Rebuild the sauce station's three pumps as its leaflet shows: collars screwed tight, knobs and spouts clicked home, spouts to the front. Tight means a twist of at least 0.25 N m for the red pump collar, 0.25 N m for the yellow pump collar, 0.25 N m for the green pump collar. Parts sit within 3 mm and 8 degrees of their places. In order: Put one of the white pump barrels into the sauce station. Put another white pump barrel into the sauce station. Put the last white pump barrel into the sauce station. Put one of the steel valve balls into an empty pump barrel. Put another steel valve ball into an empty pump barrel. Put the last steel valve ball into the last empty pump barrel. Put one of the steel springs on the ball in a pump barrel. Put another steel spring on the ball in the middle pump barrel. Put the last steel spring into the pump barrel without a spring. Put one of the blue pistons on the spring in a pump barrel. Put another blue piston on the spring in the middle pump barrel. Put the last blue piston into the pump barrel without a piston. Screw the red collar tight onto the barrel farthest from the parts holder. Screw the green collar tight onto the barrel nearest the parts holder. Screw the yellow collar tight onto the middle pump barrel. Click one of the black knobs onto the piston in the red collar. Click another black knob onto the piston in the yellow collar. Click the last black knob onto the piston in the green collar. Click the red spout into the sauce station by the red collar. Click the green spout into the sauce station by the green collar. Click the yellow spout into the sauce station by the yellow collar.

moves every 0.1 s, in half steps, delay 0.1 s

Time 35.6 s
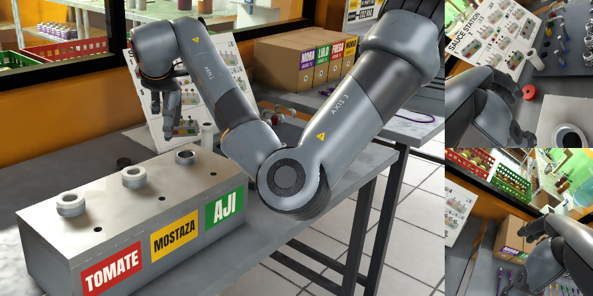C525 R588517586501600500453501588096t517487622i529606623m506607625r482607621e666531563 L475590472499600499497499400059t516491624i527416625m506416625r487460566e524576386

L536514600500522500500
L537512602500522500500e482498575
L537512602503522500500e486498579
L537514602503522500500
L536514597501522499500
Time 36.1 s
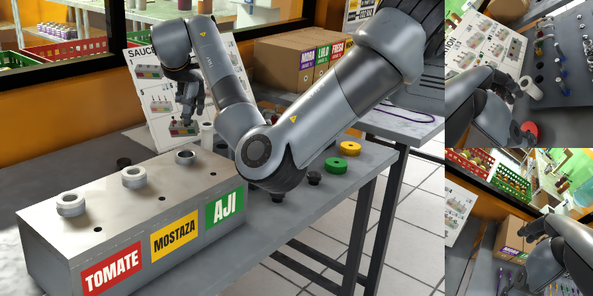C525 R588517586501600500453501588096t517487622i529606623m506607625r482607621e666531563 L485594500500600499476499403059t516491624i527416625m506416625r487460566e518576406

L533512592501520499500
L527508572503516500500
L519506547501510501500
L509502523
hold
